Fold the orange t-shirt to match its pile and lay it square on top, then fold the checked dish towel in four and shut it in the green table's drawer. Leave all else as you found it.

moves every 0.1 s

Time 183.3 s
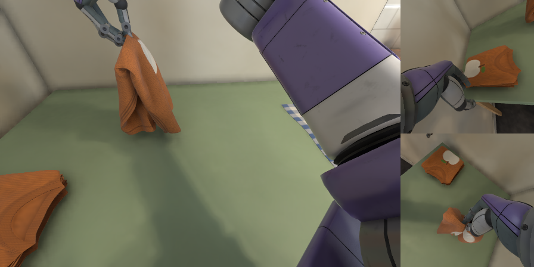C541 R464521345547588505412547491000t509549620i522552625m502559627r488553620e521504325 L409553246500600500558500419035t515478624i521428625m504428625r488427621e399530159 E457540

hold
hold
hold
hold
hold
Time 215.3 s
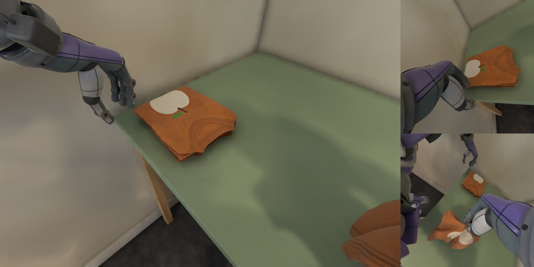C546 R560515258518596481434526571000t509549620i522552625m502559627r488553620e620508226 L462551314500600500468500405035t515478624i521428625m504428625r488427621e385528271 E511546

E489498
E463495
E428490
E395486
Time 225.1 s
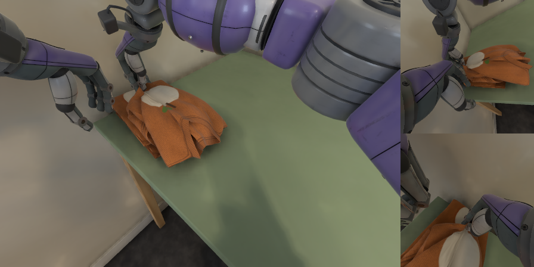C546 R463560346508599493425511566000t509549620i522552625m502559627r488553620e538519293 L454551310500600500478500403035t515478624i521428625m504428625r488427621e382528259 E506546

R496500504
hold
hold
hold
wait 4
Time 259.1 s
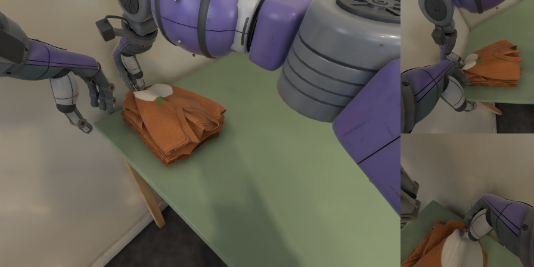C546 R458563350506600495425507566018t515530624i521564625m504563625r488564622e533519292 L454552310499600500477499403043t515482625i521424626m504424625r488424621e381519256 E506546

Rt499495500i500505500m500506500r500506500
R501499499t500498500i500502500m500503500r500502500
R501499499t500495500i500505500m500505500r500505500
R501497499t500498500i500502500m500502500r500502500
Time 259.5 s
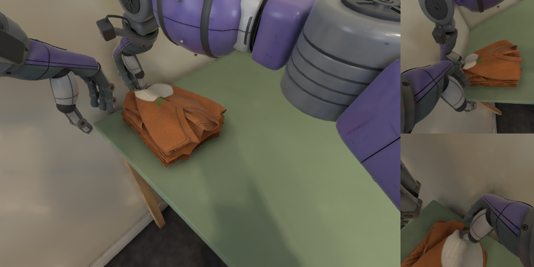C546 R459562349506600495425507566027t515526624i521568625m504568625r488569622e534519292 L454552310499600500477499403043t515482625i521424626m504424625r488424621e381519256 E506546

R501491499t500496500i500504500m500504500r500504500
R500483499t500498500i500502500m500502500r500502500
R501478499t500497500i500503500m500503500r500503500
R501478498
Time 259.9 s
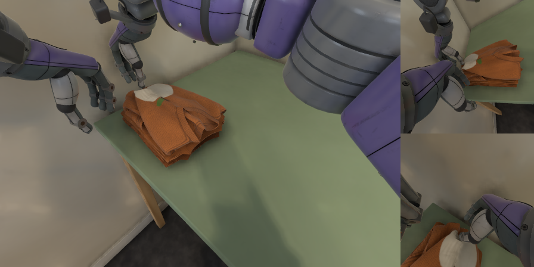C546 R459557349506600495425507566033t515523624i521571626m504571625r488572622e534516292 L454552310499600500477499403043t515482625i521424626m504424625r488424621e381519256 E506546

R503481498
R505483498500501500500
R507484497500502501500
R508485495500502501500
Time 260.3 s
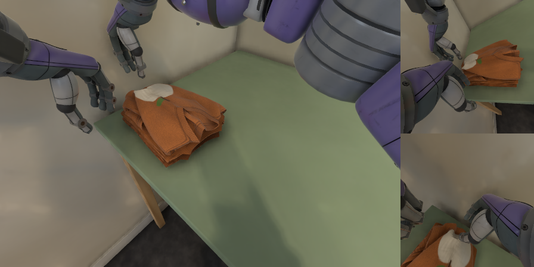C546 R462548348505600495426507567035t515522624i521572626m504572625r488573622e536512291 L454552310499600500477499403043t515482625i521424626m504424625r488424621e381519256 E506546

R511486494501503501500
R513486494501504500500
R515487493501505500500e519486498
R516488492500505501500
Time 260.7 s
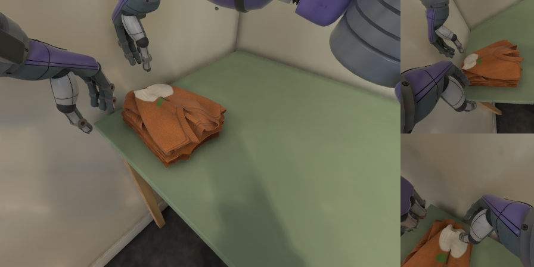C546 R467543345504600497431505572035t515522624i521572626m504572625r488573622e543509291 L454552310499600500477499403043t515482625i521424626m504424625r488424621e381520256 E506546

R519488490501506501500
R520490490501506501500
R522491489501507501500
R523492489501507501500
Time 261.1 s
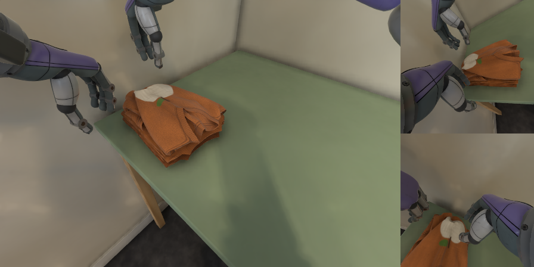C546 R476539341502600498438503578035t515522624i521572626m504572625r488573622e555505290 L454552310499600500477499403043t515482625i521424626m504424625r488424621e381520256 E506546

R523493489501507501500
R521494489501507501500
R517497491501506501500
R512498494500504501500
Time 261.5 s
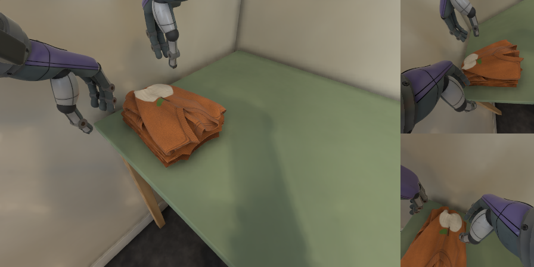C546 R484537337500600500445500583035t515522624i521572626m504572625r488573622e564503287 L454552310499600500477499403043t515482625i521424626m504424625r488424621e381520256 E506546

R507499497e507494496
R503499499500501500500e502496498
R500500500e499499500
hold
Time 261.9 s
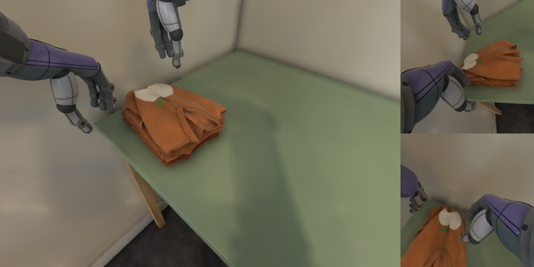C546 R485536336500600500446500584035t515522624i521572626m504572625r488573622e567502286 L454552310499600500477499403043t515482625i521424626m504424625r488424621e381520256 E506546

hold
hold
Rt505501500i501504500m500501500
Rt528513498i502523499m500513503r500505501
Rt547535486i503545491m500536503r498525501
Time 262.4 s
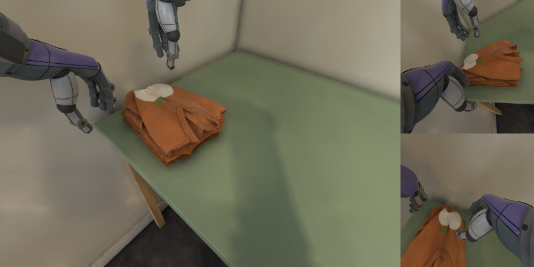C546 R485537336500600500446500584040t534529624i522588626m504581628r487577623e566502286 L454552310499600500477499403043t515482625i521424626m504424625r488424621e381519256 E506546

Rt545553469i504554480m500565487r497545495
Rt519561457i504544475m500561477r496557480
Rt494549463m501538477r497543476
Rt485529477i501510490m501515487r498523483
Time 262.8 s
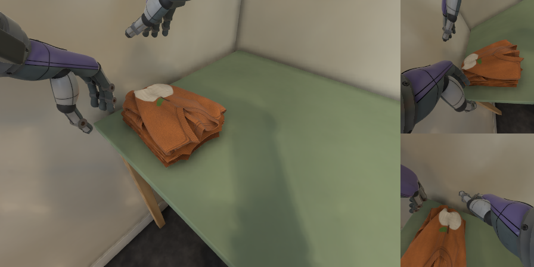C546 R485537336500600500446500584036t568593581i526639601m504648608r483636606e566502286 L454552310499600500477499403043t515482625i521424626m504424625r488424621e381519256 E506546

Rt492509493i500504495m500506494r499509491
Rt494502501
R501502498501499500500i500501499
R503505495502498502500m500501498
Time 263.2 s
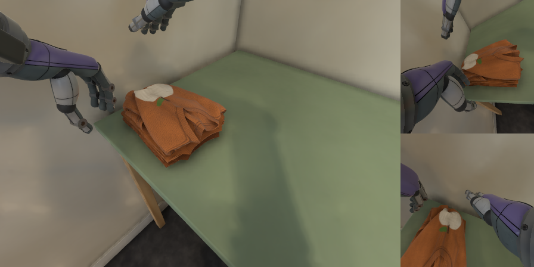C546 R485537336500600501445499584031t556603576i526643597m504654602r482644598e567502286 L454552310499600500477499403043t515482625i521424626m504424625r488424621e381519256 E506546

R506510492504498503500t499501499m500502498 Lt500501500i500499500r500499500
R510514489506497505500m500500499 L501500501500500499500
R511518486508496506500m500499501 L501500503500501499500t500502500i500498500m500498501r500498500
R512521484509495506500 L501500504
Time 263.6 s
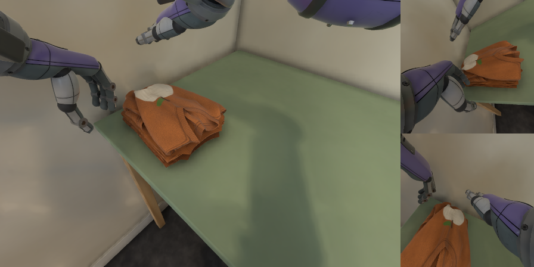C546 R488542332493599509443489581030t556604575i526643597m504654601r482645597e577506284 L454552310500600500477500403045t515483625i521423626m504424625r488423621e381520256 E506546

R511520483508495506500 L502500504500502500500t500502500i500498500m500497500r500497500
R511520484508495506500e530517489 L502500505500502500500r500498500
R510520485508495506500 L502500506500502500500t500503500i500497500m500497500r500497500
R508518487507495506500 L503500507500503500500m500498500
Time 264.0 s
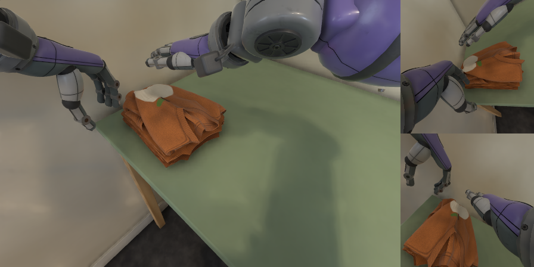C546 R492552325483596521438473574030t556604575i526643597m504653602r482645597e589514280 L455552313500600499474500404051t515486625i521420626m504420625r488419621e381520257 E506546

R507518489506496505500 L503500508500503500500t500504500i500497500m500497500r500497500
R506516491505497505500 L503500509501503500500
R504515493504497504500 L504500509501503500500t500503500i500497500m500497500r500497500
R501514496504497504500 L504501510500504500500
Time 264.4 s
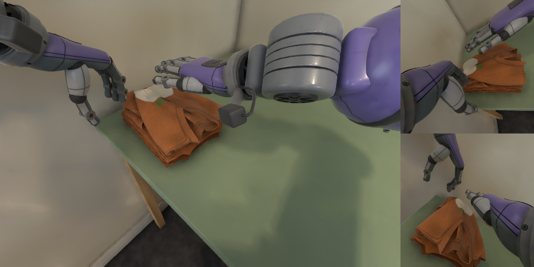C546 R494558322475593527437463568030t556604575i526643597m504653602r482645597e596523277 L457552317500600500469500405058t515490625i521417626m504417625r488416621e382520260 E506546

R500513497504498503500 L505501511500505500500t500504500i500496500m500496500r500496500
R500513497503498503500 L506502513500505500500
R500512498503498503500 L507502515500506500500t500505500i500495500m500495500r500495500e505496508
R500512498503499503500e503513497 L508503517500507500500
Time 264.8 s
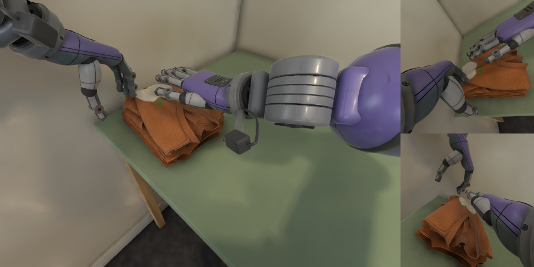C546 R494563321470590531437457564030t556604575i526643597m504653602r482645597e598529275 L459552322500600500461500408067t515494625i521412626m504412625r488411621e384519263 E506546

R500511498503499503500 L509503520500508500500t500505500i500495500m500495500r500495500
R500510497503498503500 L511504521500509499500
R500510498 L511505523500509500500t500506500i500495500m500495500r500495500
R499509498502499502500 L512504525501510500500
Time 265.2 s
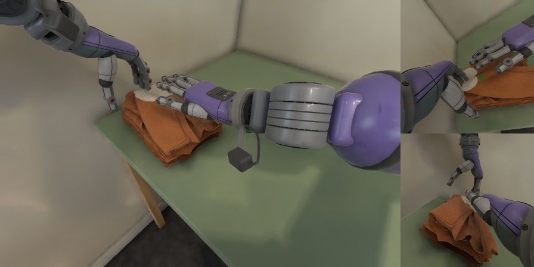C546 R494566320466588533437453562030t556604575i526643597m504653602r482645597e599534274 L463554331500600499450499413079t514500625i521406626m504406625r488406622e388518269 E506546

R499507499 L512504525501510500500t500505500i500495500m500495500r500495500
R500506499501500501500 L512505524500510500500
R500504500501500501500 L510504520500508500500t501503500i500497500m500496500r500496500
R500504500 L508503516501507499500i500498500r500498500
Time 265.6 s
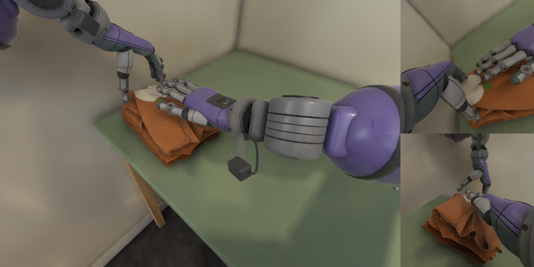C546 R493569320465587535438450561030t556604575i526643597m504653602r482645597e600538273 L468556340500600499439500421088t515505625i521402626m504401625r488401622e394519276 E506546

R500502500 L504502509501504499500
L502501504
L500500501500500500500
L500500500
hold
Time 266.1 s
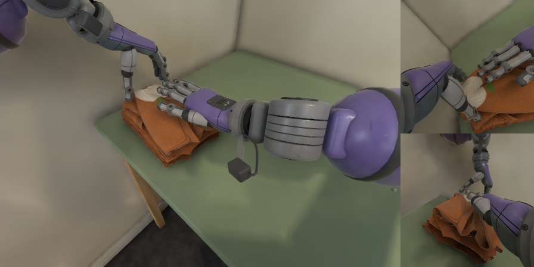C546 R493569320464587535438450561030t556604575i526643597m504653602r482645597e600539273 L469556342501600500437500422090t515505625i521401626m504401625r488401622e395520278 E506546

R500503500 L500502500
R500508500 L500506500
R500513500 L500511500
R500517500 L500515500
